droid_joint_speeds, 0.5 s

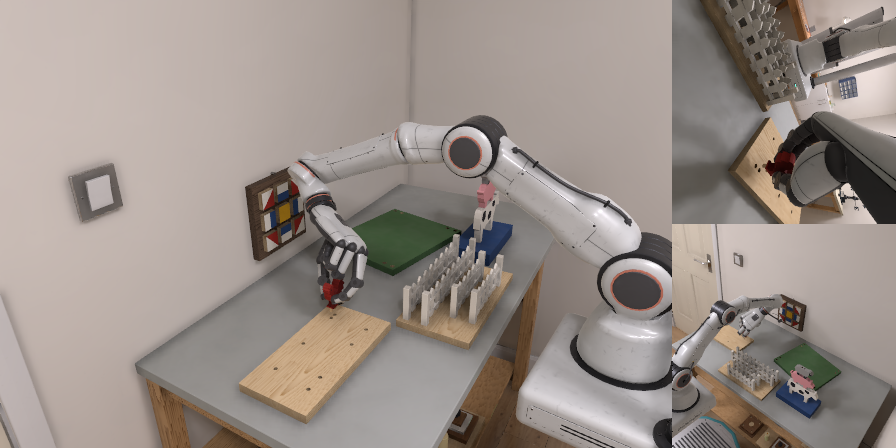R joints -3 52 59 -27 139 113, 617 153 840, -5 54 -84, -100 -8 0, 12, tips 22 52 174, 33 84 177, 9 85 176, -14 58 81, -31 58 73. Torso joints 413. Base. Camera -3 897 1453, 57 -71 -41, -79 -61 -4

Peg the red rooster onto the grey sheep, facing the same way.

[0.00, -0.03, -0.02, -0.06, 0.08, -0.04, 1.00, 0.000, 0.001, 0.002, 0.000, 0.000, 0.000, 0.000, 0.000, 0.000, 0.000, 0.003, -0.001, -0.001, 0.002, -0.002, 0.000, 0.000, 0.000, 0.000]
